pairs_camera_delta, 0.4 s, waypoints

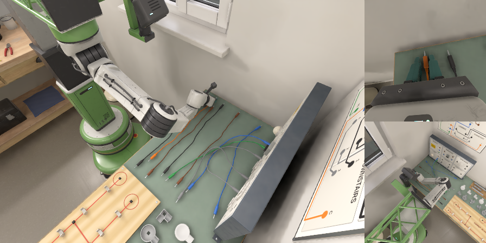R 183 -134 1083, 52 -9 85, 75 53 -40, 23. Base. Camera 1691, -2 -58 -81

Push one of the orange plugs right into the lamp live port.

position x=+2 y=+3 z=+7 rotation rx=-0.1 ry=+0.6 rz=+0.6 grip=-23 | base forward=+0 left=+0 turn_left=+0.0
